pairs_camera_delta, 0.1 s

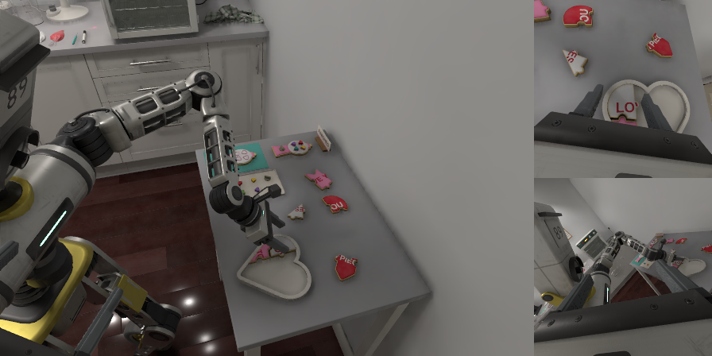R -224 109 373, 17 -56 81, 88 46 13, 110. L 38 151 893, 62 51 60, 9 71 -70, 68. Base. Camera 790, 3 -70 -71

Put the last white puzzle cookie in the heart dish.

R: position x=+0 y=+0 z=+1 | L: position x=+10 y=-30 z=+8 rotation rx=-0.5 ry=+9.5 rz=+8.9 grip=+3 | base forward=+0 left=+0 turn_left=+0.0
